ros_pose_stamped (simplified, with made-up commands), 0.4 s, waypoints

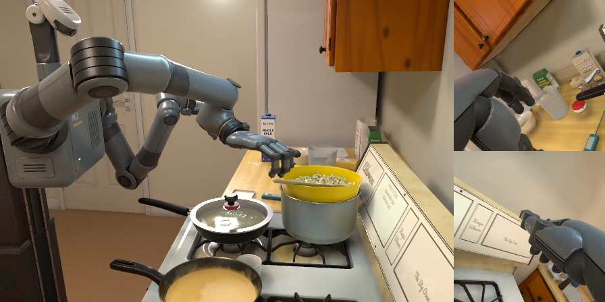R 628 -214 1192, 30 -34 -89, 66 -60 45, 0, tips 66 95 79, 27 81 104, 6 85 110, -16 79 105. L 493 263 1204, 41 24 -88, -74 -46 -48, 65, tips 17 -6 124, 27 -87 124, 6 -88 125, -13 -40 67. Base. Camera 568 -1065 1507, -5 96 -28, 100 4 -3
right_pose: {position: {x: 0.6284, y: -0.2136, z: 1.1921}, orientation: {x: 0.893, y: 0.385, z: 0.071, w: 0.223}}
right_gripper: {position: 0.0000}
right_thumb: {thumb_x: 0.0663, thumb_y: 0.0950, thumb_z: 0.0791}
right_index: {index_x: 0.0272, index_y: 0.0810, index_z: 0.1043}
right_middle: {middle_x: 0.0056, middle_y: 0.0847, middle_z: 0.1104}
right_ring: {ring_x: -0.0158, ring_y: 0.0788, ring_z: 0.1050}
left_pose: {position: {x: 0.4925, y: 0.2630, z: 1.2040}, orientation: {x: -0.846, y: 0.472, z: -0.125, w: 0.214}}
left_gripper: {position: 0.0649}
left_thumb: {thumb_x: 0.0169, thumb_y: -0.0061, thumb_z: 0.1239}
left_index: {index_x: 0.0272, index_y: -0.0871, index_z: 0.1245}
left_middle: {middle_x: 0.0056, middle_y: -0.0878, middle_z: 0.1248}
left_ring: {ring_x: -0.0131, ring_y: -0.0402, ring_z: 0.0668}
base: {forward: 0.0000, left: 0.0000, turn_left: 0.000}

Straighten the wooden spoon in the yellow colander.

right_pose: {position: {x: 0.6861, y: -0.0931, z: 1.1871}, orientation: {x: 0.895, y: 0.374, z: 0.069, w: 0.235}}
right_thumb: {thumb_x: 0.0662, thumb_y: 0.0950, thumb_z: 0.0791}
right_index: {index_x: 0.0275, index_y: 0.0811, index_z: 0.1044}
right_middle: {middle_x: 0.0056, middle_y: 0.0849, middle_z: 0.1104}
right_ring: {ring_x: -0.0162, ring_y: 0.0790, ring_z: 0.1050}
left_pose: {position: {x: 0.4922, y: 0.2633, z: 1.2041}, orientation: {x: -0.846, y: 0.472, z: -0.125, w: 0.214}}
left_gripper: {position: 0.0648}
left_thumb: {thumb_x: 0.0170, thumb_y: -0.0062, thumb_z: 0.1240}
left_index: {index_x: 0.0276, index_y: -0.0868, index_z: 0.1253}
left_middle: {middle_x: 0.0056, middle_y: -0.0873, middle_z: 0.1251}
left_ring: {ring_x: -0.0133, ring_y: -0.0397, ring_z: 0.0673}
